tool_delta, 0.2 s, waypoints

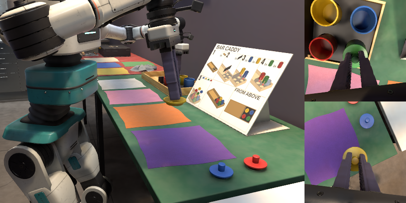R 60 174 649, 20 98 -5, -27 0 -96, 16. L 121 269 1346, -1 100 0, 63 0 -78, 16. Base. Camera 361, 0 29 96, 100 -1 0

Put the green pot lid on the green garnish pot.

R500500500500500500493 L500501502500500500493 B500500500
